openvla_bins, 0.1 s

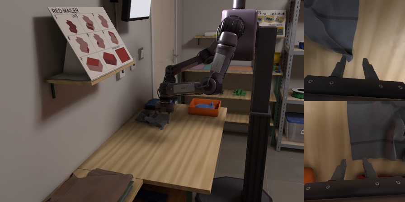R 125 57 1985, 0 95 32, -98 -6 16, 40. L 79 128 1761, -1 95 33, 96 10 -25, 41. Base. Camera 1512, -2 -95 -32

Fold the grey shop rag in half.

128 129 128 128 128 128 93 127 129 127 129 137 132 95 128 128 128
